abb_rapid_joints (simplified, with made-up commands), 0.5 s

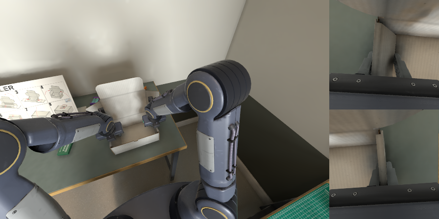R joints -42 32 -30 114 -21 25 32, 474 -116 25, 34 0 -94, 1 -100 1, 9. L joints -43 32 -26 113 -26 27 41, 468 95 32, 35 0 -94, 2 -100 1, 41. Torso joints 402. Base. Camera 46 -27 615, 64 -23 -73, -34 -94 0
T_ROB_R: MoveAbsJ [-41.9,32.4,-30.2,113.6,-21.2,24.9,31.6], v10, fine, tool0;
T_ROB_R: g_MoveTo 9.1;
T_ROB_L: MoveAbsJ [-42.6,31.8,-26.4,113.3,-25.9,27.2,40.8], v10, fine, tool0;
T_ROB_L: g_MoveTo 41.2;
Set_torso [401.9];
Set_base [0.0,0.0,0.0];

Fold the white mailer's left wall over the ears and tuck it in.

T_ROB_R: MoveAbsJ [-41.5,33.2,-30.1,113.6,-21.1,24.2,31.6], v10, fine, tool0;
T_ROB_R: g_MoveTo 0.0;
T_ROB_L: MoveAbsJ [-43.0,32.5,-27.0,113.5,-26.5,26.5,41.4], v10, fine, tool0;
T_ROB_L: g_MoveTo 39.9;
Set_base [-0.1,0.0,0.0];
